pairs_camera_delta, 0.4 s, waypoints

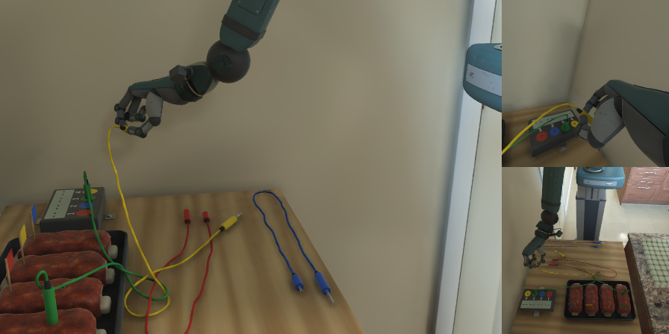R -230 -61 1040, -50 86 8, -70 -46 54, 0, tips 18 35 106, 19 56 108, 7 45 62. Base. Camera 444, 0 -95 -32

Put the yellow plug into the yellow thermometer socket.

position x=-53 y=+0 z=+24 rotation rx=-10.7 ry=+3.8 rz=+12.9 grip=-1 thumb thumb_x=+3 thumb_y=+21 thumb_z=-13 index index_x=+4 index_y=-19 index_z=-15 middle middle_x=+0 middle_y=+0 middle_z=+0 | base forward=+0 left=+0 turn_left=+0.0
